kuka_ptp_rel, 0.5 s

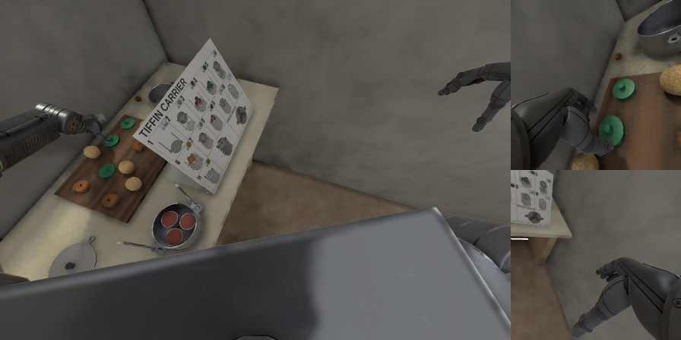R joints -66 63 94 127 90 -81 9, 322 -466 337, 0 0 -100, 100 0 0, 81, tips 13 -11 103, 18 89 104, 3 90 105, -11 90 102, -24 88 86. L joints 76 51 -105 57 69 -33 45, 637 458 63, 0 0 -100, -94 -35 0, 33, tips 13 -8 104, 13 -71 105, 5 -37 62, -8 -34 55, -17 -33 50. Torso joints 764. Base. Camera 115 -11 614, 45 -8 -89, -17 -98 0

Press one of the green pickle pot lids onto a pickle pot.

L: PTP_REL {A1 -2.18, A2 -1.81, A3 0.17, A4 -3.03, A5 0.12, A6 1.69, A7 0.26}
L: GRIP(16.8)
L: SET_thumb({thumb_x 0.0, thumb_y -12.6, thumb_z 0.0})
L: SET_index({index_x -0.1, index_y 11.6, index_z 0.0})
